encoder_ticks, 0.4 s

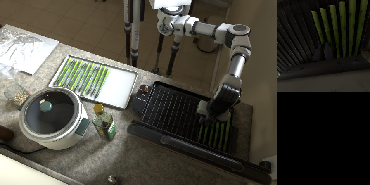R joints -45 107 84 86 74 94 -9, 800 -12 994, 4 -3 -100, 56 83 0, 11. Torso joints 576. Base. Camera 1008 -377 1756, -47 14 -87, 24 97 3
1539,3266,3005,3032,2886,3113,1942,11,576,0,0,2048

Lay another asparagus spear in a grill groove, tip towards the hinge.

1540,3272,3000,3034,2881,3117,1938,13,576,0,0,2048
